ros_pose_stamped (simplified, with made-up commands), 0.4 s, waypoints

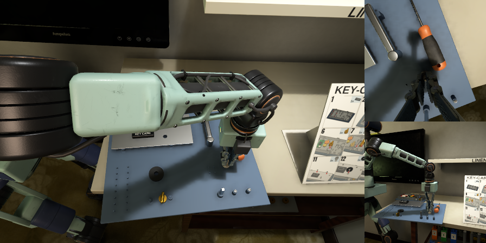R 610 73 43, 1 0 -100, 99 11 1, 7. Base. Camera 506 -229 613, -7 59 -81, 99 16 3
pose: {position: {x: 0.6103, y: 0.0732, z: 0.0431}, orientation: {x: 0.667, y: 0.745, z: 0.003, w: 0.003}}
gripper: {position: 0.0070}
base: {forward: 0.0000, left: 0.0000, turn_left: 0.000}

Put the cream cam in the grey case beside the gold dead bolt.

pose: {position: {x: 0.6041, y: 0.0793, z: 0.0762}, orientation: {x: 0.667, y: 0.745, z: 0.004, w: 0.000}}
gripper: {position: 0.0046}
base: {forward: 0.0000, left: 0.0001, turn_left: 0.000}
